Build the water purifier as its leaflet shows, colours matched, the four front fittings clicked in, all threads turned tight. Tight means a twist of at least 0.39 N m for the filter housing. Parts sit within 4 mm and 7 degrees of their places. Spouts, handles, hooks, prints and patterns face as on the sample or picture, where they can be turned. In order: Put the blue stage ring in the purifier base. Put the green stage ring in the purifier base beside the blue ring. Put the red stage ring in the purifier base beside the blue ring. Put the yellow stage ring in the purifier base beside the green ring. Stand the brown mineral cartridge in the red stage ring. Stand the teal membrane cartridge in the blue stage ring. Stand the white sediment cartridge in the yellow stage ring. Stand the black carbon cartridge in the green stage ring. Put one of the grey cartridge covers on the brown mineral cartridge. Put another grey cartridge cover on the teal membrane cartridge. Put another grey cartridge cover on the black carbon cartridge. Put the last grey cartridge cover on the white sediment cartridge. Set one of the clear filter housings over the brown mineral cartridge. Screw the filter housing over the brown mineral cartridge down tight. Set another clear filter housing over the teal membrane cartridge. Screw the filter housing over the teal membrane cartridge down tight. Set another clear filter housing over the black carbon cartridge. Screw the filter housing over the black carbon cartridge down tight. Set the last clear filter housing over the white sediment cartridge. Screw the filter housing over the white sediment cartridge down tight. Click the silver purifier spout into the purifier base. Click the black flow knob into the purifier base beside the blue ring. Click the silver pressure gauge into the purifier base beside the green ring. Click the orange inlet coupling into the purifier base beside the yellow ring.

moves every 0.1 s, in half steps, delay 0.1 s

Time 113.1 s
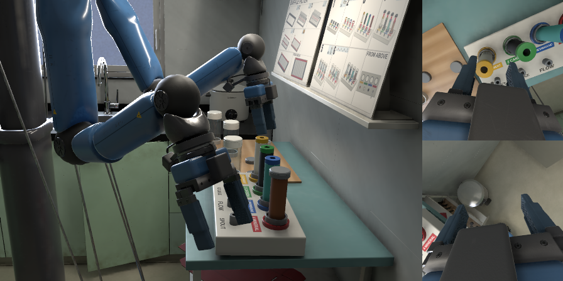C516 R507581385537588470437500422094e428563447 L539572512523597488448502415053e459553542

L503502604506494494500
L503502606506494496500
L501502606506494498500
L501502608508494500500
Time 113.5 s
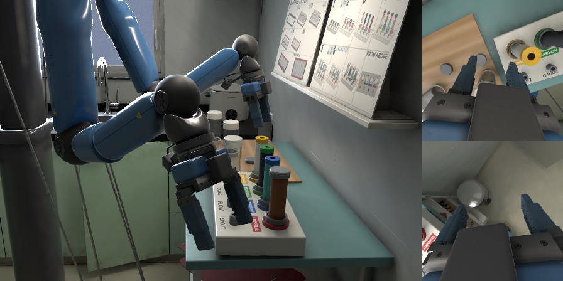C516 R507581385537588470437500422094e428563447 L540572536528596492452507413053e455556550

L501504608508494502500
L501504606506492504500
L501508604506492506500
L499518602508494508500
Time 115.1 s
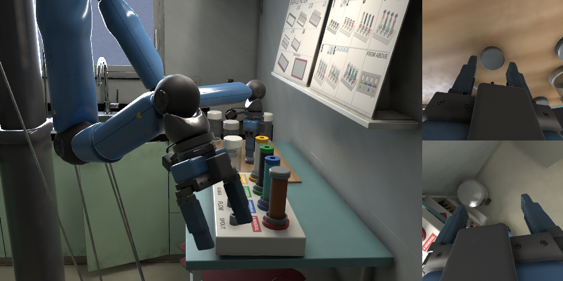C516 R507581385537588470437500422094e428563447 L538613582500600500460500409053e460553565

hold
hold
L500512500
L500524500
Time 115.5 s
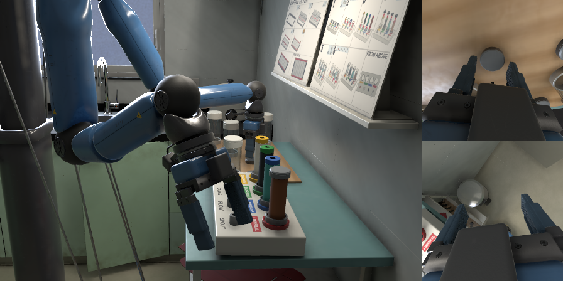C516 R507581385537588470437500422094e428563447 L538614582500600500460500409053e460553565

L500528500
L500526500
L500516498
hold
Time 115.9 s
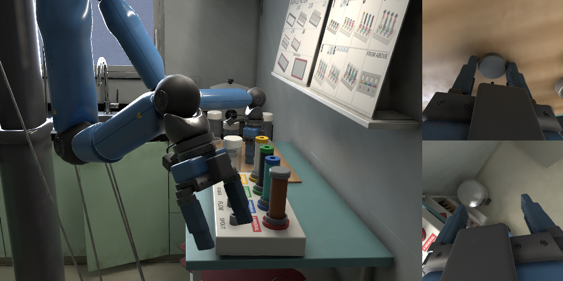C516 R507581385537588470437500422094e428563447 L538620582500600500460500409053e461553565

hold
L498500500500500500489
hold
L500500502
hold
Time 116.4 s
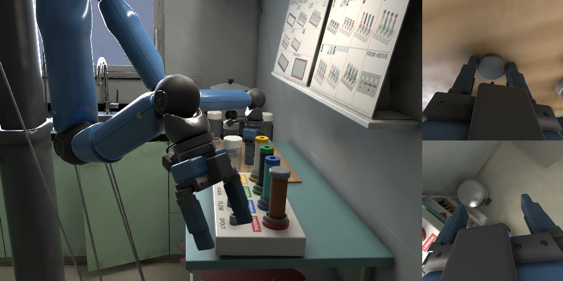C516 R507581385537588470437500422094e428563447 L538620582500600500460500409053e461553565

L500498500
hold
L500500500500500500495
L500500500
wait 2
L500484500
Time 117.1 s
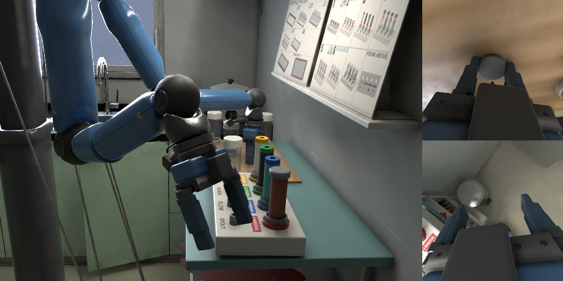C516 R507581385537588470437500422094e428563447 L538620582500600500460500409046e461553565

L500466500
L502446496500500498500
L506430486500502496500
L515422466500504498500
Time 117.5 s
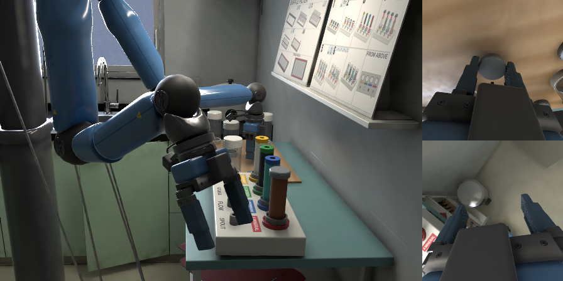C516 R507581385537588470437500422094e428563447 L539613582501600500460501409046e460553565

L525424445500504500500
L530438427500504502500
L532452415
L530460409498504500500
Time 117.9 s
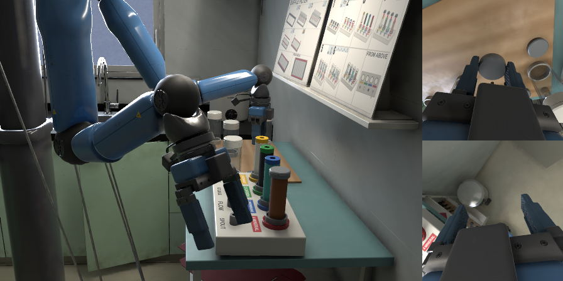C516 R507581385537588470437500422094e428563447 L543598571502600500457501410046e464551561

L526464407
L522468407500504500500
L520466405500504500500
L515466404498504500500
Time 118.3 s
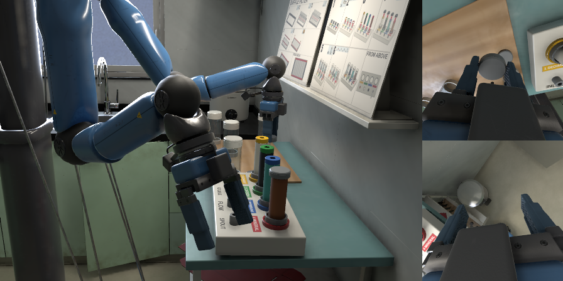C516 R507581385537588470437500422094e428563447 L549589550501600500454501411046e470548553

L509468402498504500500
L505466402498504498500
L501466402498504498500
L497466402498504496500
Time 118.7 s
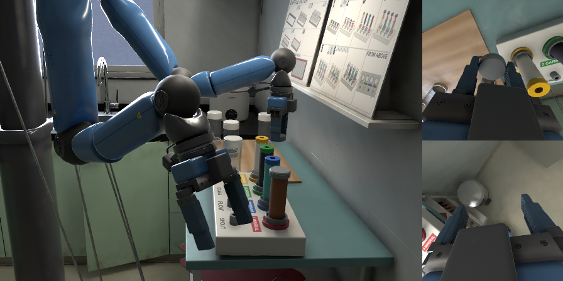C516 R507581385537588470437500422094e428563447 L552582529502600500452501412046e475544544

L492466404498504492500
L488466404496504492500
L485466402494504492500
L482466404494504492500
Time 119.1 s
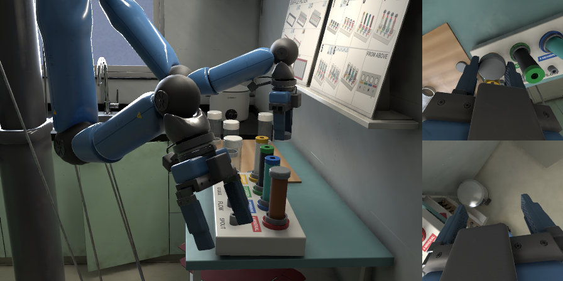C516 R507581385537588470437500422094e428563447 L550575507506600498449501414046e475541535

L476468405496504494500
L472470405496504496500
L468476407496504496500
L466494417498504502500
